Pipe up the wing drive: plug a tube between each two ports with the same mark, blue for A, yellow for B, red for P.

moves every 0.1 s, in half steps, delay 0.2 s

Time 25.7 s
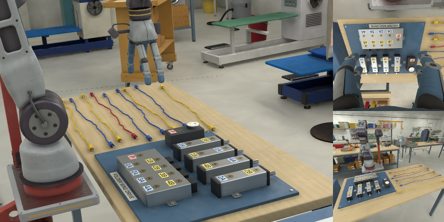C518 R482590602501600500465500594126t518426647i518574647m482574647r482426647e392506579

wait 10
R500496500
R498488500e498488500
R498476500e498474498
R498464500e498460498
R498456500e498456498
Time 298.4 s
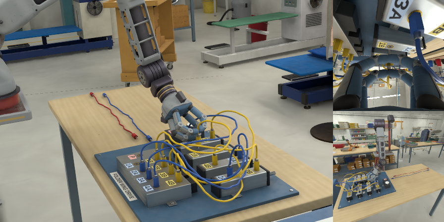C518 R515644611548565441576503565000t518496631i518504632m482507631r482492631e456512643

hold
hold
hold
hold
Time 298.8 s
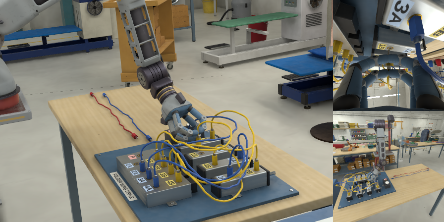C518 R514645611548565441576503565000t518496631i518504632m482507631r482492631e456513644

hold
hold
hold
hold
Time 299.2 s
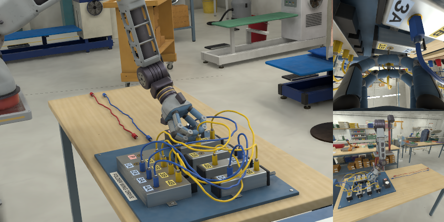C518 R514645611548565441576503565000t518496631i518504632m482507631r482492631e456513644

hold
hold
R502502500
R507506497
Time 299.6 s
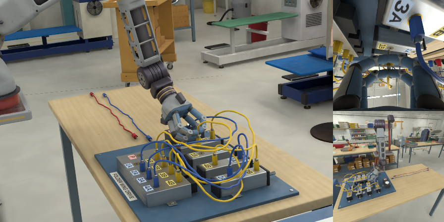C518 R514645611548565441576503565000t518496631i518504632m482507631r482492631e456513644

R513512495
R511514494
R507514495
R500512498
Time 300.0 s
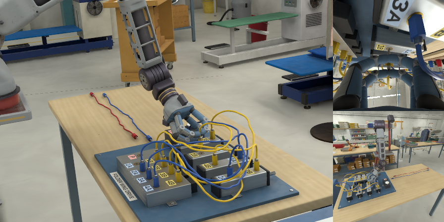C518 R516646610548565441576503565000t518496631i518504632m482507631r482492631e457515643

R500510500
R498508502
hold
Rm500466466
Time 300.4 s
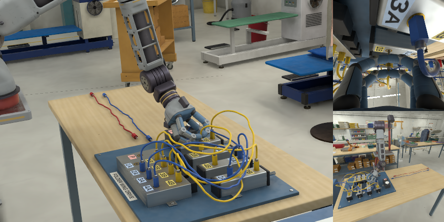C518 R517647610548565441576503565000t518496631i518504632m482507630r482492631e458516643

hold
hold
hold
hold
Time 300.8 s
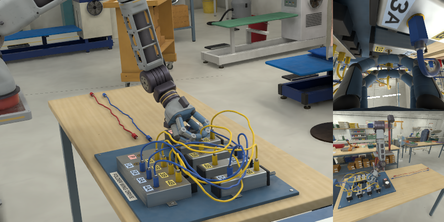C518 R517647610548565441576503565000t518496631i518504632m482507630r482492631e458516643

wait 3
R495498503
R493488507
R495488505
R498494502498500500500
hold
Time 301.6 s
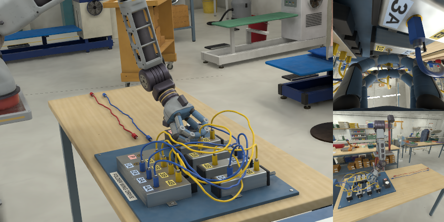C518 R516646611548565441576503565000t518496631i518504632m482507631r482492631e457515643

R500498502
hold
hold
hold
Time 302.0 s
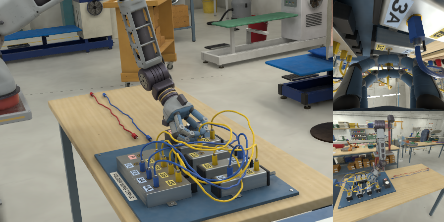C518 R516646611548565440576503565000t518496631i518504632m482507631r482492631e457515644

hold
hold
hold
hold
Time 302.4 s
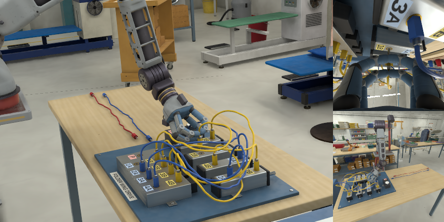C518 R516646611548565440576503565000t518496631i518504632m482507631r482492631e457515644

hold
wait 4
R503502496
R507506493
R507510493
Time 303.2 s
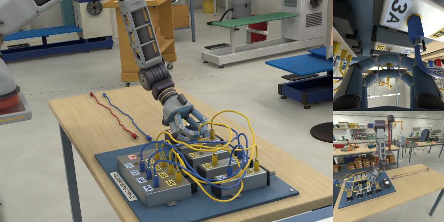C518 R516646611548565440576503565000t518496631i518504632m482507631r482492631e457515644

R505512495
R501510496
R500510500
hold
